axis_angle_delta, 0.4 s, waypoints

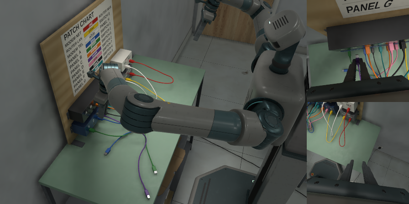R 453 -436 270, 29 8 -95, 26 -97 0, 34. L 723 187 143, 24 -1 -97, 0 -100 1, 14. Base. Camera 211 977 1054, 24 -70 -67, -94 -34 2

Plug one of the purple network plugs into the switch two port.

right position: 0.0 0.0 0.0
left position: 1.0 -0.1 -6.3; rotation: 0.36 -0.25 0.90 0.4; gripper: 0.0
base: 0.0 0.0 0.0
